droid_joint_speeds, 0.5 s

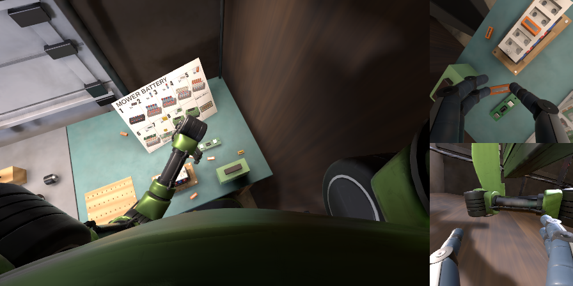R joints 0 -60 99 2 109 0, -1 -227 1275, -13 -2 99, -99 3 -13, 126, tips 0 -75 146, 12 74 147, -12 74 147. L joints -33 -5 109 -28 -107 -106, 353 64 995, -26 -10 -96, 59 77 -24, 33, tips 0 22 148, 12 -30 147, -12 -25 147. Torso joints 814. Base. Head -7 68. Camera 86 -7 1794, 37 -4 -93, -12 -99 0

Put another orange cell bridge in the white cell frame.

[0.00, 0.00, 0.00, 0.00, 0.00, 0.00, 0.00, 0.000, 0.000, 0.000, 0.000, 0.000, 0.000, 0.000, 0.000, 0.000, -0.37, -0.32, 0.24, -0.32, 0.37, -0.86, 0.86, 0.000, 0.000, 0.000, 0.000, 0.000, 0.000, 0.000, 0.000, 0.000, 0.000, 0.000, 0.000, 0.000, 0.00, 0.00]
